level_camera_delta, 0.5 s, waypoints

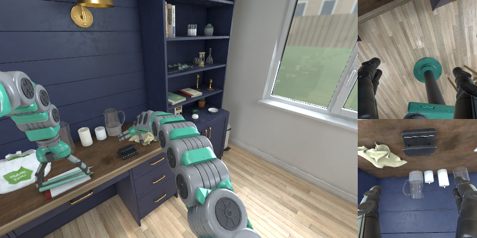R -286 552 865, -50 62 60, -77 0 -64, 126, tips 0 -76 146, 12 74 147, -12 74 147. L -414 466 443, 0 100 0, 95 0 32, 126, tips 0 75 145, 12 -74 147, -12 -74 147. Camera 760, 0 46 89, 100 0 0

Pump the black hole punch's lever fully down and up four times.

done
